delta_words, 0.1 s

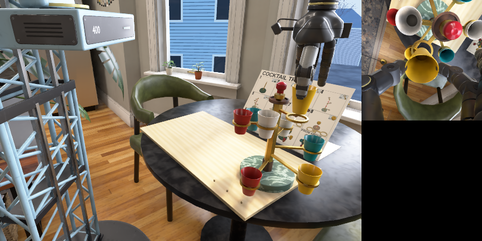R 318 166 580, 0 100 0, 57 0 82, 50, tips 0 -38 175, 30 97 176, 0 35 178, -30 97 176. Base. Camera 513, 0 41 91, 100 1 0

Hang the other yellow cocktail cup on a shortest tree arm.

R down 1 tipaway 0 close 15t500509498i500500500m500485497r500500500 B500500500
